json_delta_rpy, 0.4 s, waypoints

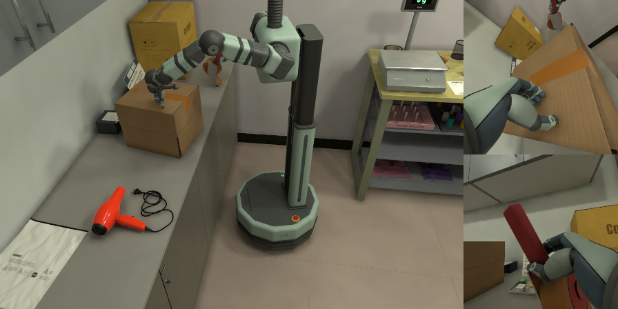R 302 -417 996, 64 72 -28, 70 -39 60, 15, tips 14 25 104, 18 54 105, 6 51 106, -11 48 103. L 573 115 1066, 0 -1 -100, -14 99 -1, 40, tips 13 -13 105, 18 -66 106, 3 -65 105, -10 -66 102. Base. Camera 349 1501 1895, -4 -76 -64, -99 9 -4

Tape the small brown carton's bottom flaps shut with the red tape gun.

{"right": {"position": {"x": -31.1, "y": -33.4, "z": 10.4}, "rotation": {"roll": 10.8, "pitch": -10.6, "yaw": 0.8}, "grip": 0.00, "thumb": {"thumb_x": 1.2, "thumb_y": 44.5, "thumb_z": -29.1}, "index": {"index_x": -1.8, "index_y": -29.3, "index_z": -15.3}, "middle": {"middle_x": -1.4, "middle_y": -18.0, "middle_z": -10.1}, "ring": {"ring_x": 0.9, "ring_y": -7.3, "ring_z": -3.9}}, "left": {"position": {"x": -1.8, "y": 1.7, "z": -9.5}, "rotation": {"roll": 0.4, "pitch": 0.7, "yaw": 0.2}, "grip": 0.45, "thumb": {"thumb_x": 1.4, "thumb_y": -2.8, "thumb_z": -0.1}, "index": {"index_x": 0.2, "index_y": 1.0, "index_z": 0.0}, "middle": {"middle_x": -0.4, "middle_y": -0.5, "middle_z": 0.8}, "ring": {"ring_x": 0.0, "ring_y": -0.4, "ring_z": 0.0}}, "base": {"forward": 0.0, "left": 0.1, "turn_left": 0.0}}
